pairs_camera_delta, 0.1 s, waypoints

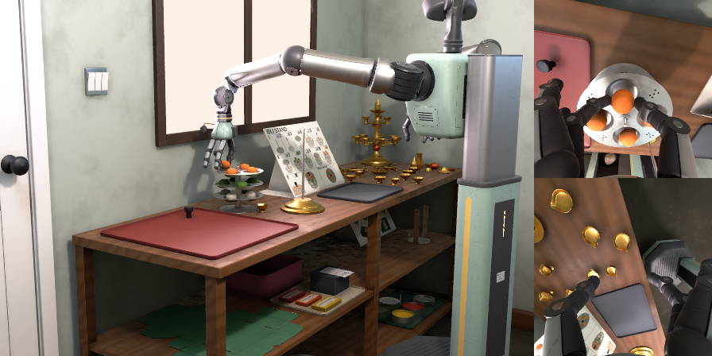R 641 -170 2892, 0 99 17, 64 13 -76, 69, tips 0 -44 145, 23 102 129, 0 43 146, -23 100 131. L -152 -56 2415, 1 98 19, 51 -17 84, 31, tips 0 25 145, 23 -87 140, 0 -24 146, -23 -86 140. Base. Camera 532, 0 -98 -17

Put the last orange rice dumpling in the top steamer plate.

R: position x=+1 y=+0 z=+1 rotation rx=-0.5 ry=-0.2 rz=+0.4 grip=+1 thumb thumb_x=+0 thumb_y=+0 thumb_z=+0 index index_x=+0 index_y=+0 index_z=+0 middle middle_x=+0 middle_y=-1 middle_z=+0 ring ring_x=+0 ring_y=+3 ring_z=-3 | L: position x=+0 y=+5 z=+2 rotation rx=-0.1 ry=-0.1 rz=+0.2 grip=-15 thumb thumb_x=+0 thumb_y=-4 thumb_z=-1 index index_x=+0 index_y=-1 index_z=+0 middle middle_x=+0 middle_y=+6 middle_z=-2 ring ring_x=+0 ring_y=+0 ring_z=+0 | base forward=+0 left=+0 turn_left=+0.0
